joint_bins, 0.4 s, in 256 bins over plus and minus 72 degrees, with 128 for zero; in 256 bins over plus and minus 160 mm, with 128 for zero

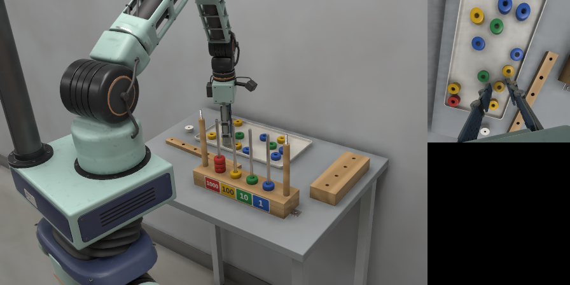R joints -16 57 12 88 -17 37 84, 529 229 32, -1 0 -100, -74 -67 0, 39. Torso joints 414. Base. Camera -379 -819 781, 55 68 -49, 75 -66 -7

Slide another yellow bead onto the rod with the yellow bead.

128 128 128 128 128 128 128 41 128 128 128 128
